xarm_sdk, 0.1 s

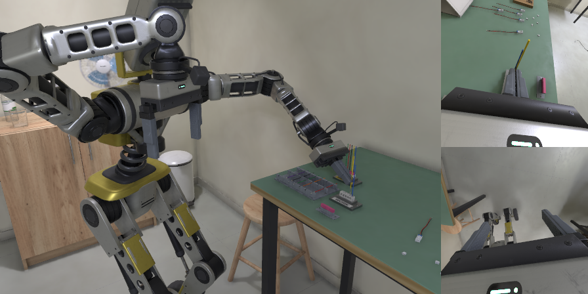R 387 -259 314, 0 0 -100, 0 -100 0, 110. L 586 246 74, 74 -32 -59, -39 -92 0, 1. Base. Camera 820 -722 534, -54 76 -35, 82 57 -3
right.set_servo_cartesian([387.2, -259.5, 314.2, -180.0, 0.0, -0.1])
right.set_gripper_position(850)
left.set_servo_cartesian([586.0, 246.4, 74.1, 179.7, -53.6, -22.7])
left.set_gripper_position(8)
base.move(0.0, 0.0, 0.0)

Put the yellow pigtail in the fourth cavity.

left.set_servo_cartesian([586.3, 247.7, 71.1, 179.8, -53.6, -22.6])
left.set_gripper_position(0)
base.move(0.1, 0.0, 0.0)
